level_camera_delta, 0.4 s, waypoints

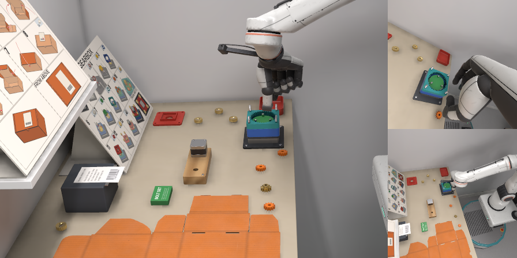R 152 749 1621, -1 100 1, 36 -1 93, 21, tips 23 36 155, 24 96 157, 9 62 106, -14 57 94, -30 56 84. Base. Camera 1677, -4 44 90, 100 9 0

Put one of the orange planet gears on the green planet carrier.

R509518481500510499499t501501499i500498500m500501500r499500500l500499500
